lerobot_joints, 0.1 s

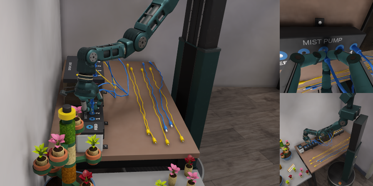R joints -18 42 51 10 -77 154, 551 155 864, -29 -23 -93, -66 -66 37, 7, tips 0 -10 150, 9 5 150, -13 7 151. Torso joints 722. Base. Camera 954 1228 1529, -46 -77 -45, -88 47 8
{"j1.pos": -18.3, "j2.pos": 41.9, "j3.pos": 51.1, "j4.pos": 9.9, "j5.pos": -77.3, "j6.pos": 153.6, "grip.pos": 5, "thumb_x.pos": 0.0, "thumb_y.pos": -10.0, "thumb_z.pos": 149.8, "index_x.pos": 9.2, "index_y.pos": 5.3, "index_z.pos": 150.4, "middle_x.pos": -12.8, "middle_y.pos": 7.4, "middle_z.pos": 151.5, "t1.pos": 722.0, "forward.pos": 0.0, "left.pos": 0.0, "turn_left.pos": 0.0}

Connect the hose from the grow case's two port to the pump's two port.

{"j1.pos": -18.3, "j2.pos": 42.1, "j3.pos": 49.3, "j4.pos": 9.9, "j5.pos": -75.9, "j6.pos": 153.3, "grip.pos": 16, "thumb_x.pos": 0.0, "thumb_y.pos": 11.9, "thumb_z.pos": 135.8, "index_x.pos": -20.8, "index_y.pos": -11.7, "index_z.pos": 126.4, "middle_x.pos": 21.2, "middle_y.pos": -12.6, "middle_z.pos": 122.5, "t1.pos": 721.9, "forward.pos": 0.0, "left.pos": 0.0, "turn_left.pos": 0.0}
